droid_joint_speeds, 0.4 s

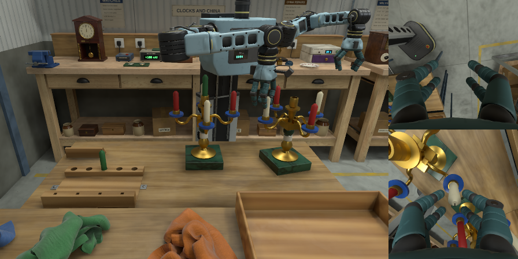R joints 91 46 -84 123 -86 94 -42, 381 -120 264, 1 1 -100, 49 -87 -1, 31, tips 18 -23 131, 19 24 131, -19 23 131, -19 -23 131. L joints 75 121 -63 126 -76 96 63, 262 472 311, 0 0 -100, 57 82 0, 52, tips 19 34 131, 19 -34 131, -19 -34 131, -19 34 131. Torso joints 721. Base. Camera 1092 -750 574, -81 41 -42, 45 89 1

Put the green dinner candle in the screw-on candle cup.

[0.19, 0.31, 0.25, 0.35, 0.38, 0.20, 0.10, 0.73, 0.000, 0.000, 0.000, 0.000, 0.000, 0.000, 0.000, 0.000, 0.000, 0.000, 0.000, 0.000, 0.00, 0.00, 0.00, 0.00, 0.00, 0.00, 0.00, 0.53, 0.000, 0.000, 0.000, 0.000, 0.000, 0.000, 0.000, 0.000, 0.000, 0.000, 0.000, 0.000, 0.000, 0.000, 0.000, 0.000]
